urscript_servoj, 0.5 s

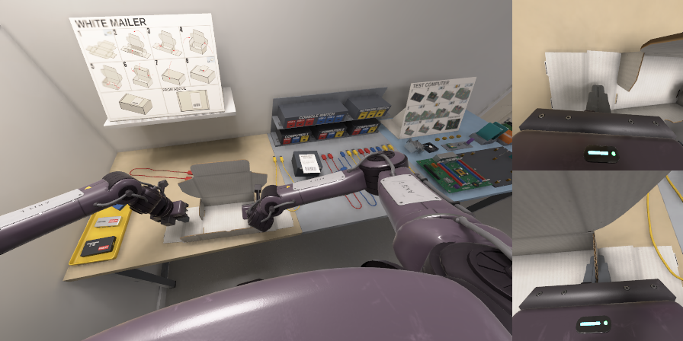R joints 64 33 -107 106 -41 -65 146, 458 -86 19, 61 -5 -79, -9 -100 -1, 3. L joints 74 55 -101 102 -55 -7 126, 447 195 45, 7 -24 -97, -13 -97 23, 0. Torso joints 834. Base. Camera 127 -16 688, 61 -14 -78, -22 -98 0
servoj([1.1085, 0.5763, -1.8759, 1.8497, -0.7093, -1.1335, 2.5553]) # right
rq_move(249) # right
servoj([1.2899, 0.9574, -1.7620, 1.7771, -0.9678, -0.1162, 2.2007]) # left
rq_move(255) # left
set_torso([0.834])
set_base([0.000, 0.000, 0.0000])

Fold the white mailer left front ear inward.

servoj([1.1181, 0.5667, -1.9129, 1.8282, -0.6640, -1.1221, 2.5416]) # right
rq_move(246) # right
servoj([1.2509, 1.1376, -1.7613, 2.0336, -1.0435, -0.1745, 2.2709]) # left
rq_move(244) # left
set_torso([0.833])
set_base([0.000, 0.000, 0.0003])
